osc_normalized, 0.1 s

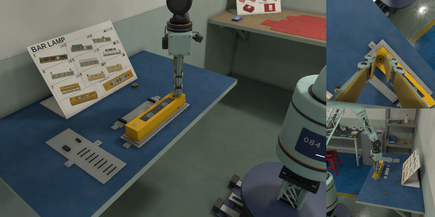R 296 -530 872, 0 0 -100, 79 61 0, 23. Base. Camera 1060 -37 1408, -66 -49 -58, -60 80 0

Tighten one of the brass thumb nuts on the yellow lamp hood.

[0.000, 0.000, 0.000, 0.000, 0.000, 0.000, 0.62, 0.000, 0.000, 0.000]
